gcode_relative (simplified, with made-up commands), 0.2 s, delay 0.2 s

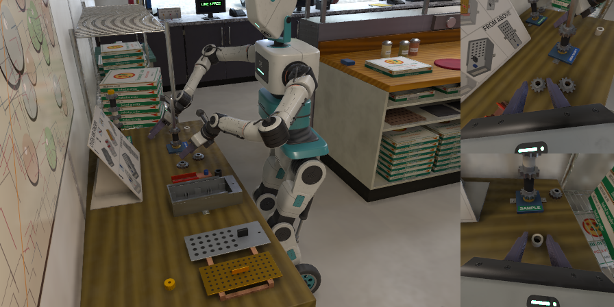R 651 -282 21, 70 -12 -71, -17 -99 0, 50. L 501 83 75, 50 -49 -71, -70 -72 0, 50. Base. Camera 583 1548 818, -16 -87 -46, -98 20 -3

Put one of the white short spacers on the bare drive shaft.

T1 G91 G1 X-0.8 Y-0.3 Z-0.2 A0.0 B0.0 C0.0 S9.5
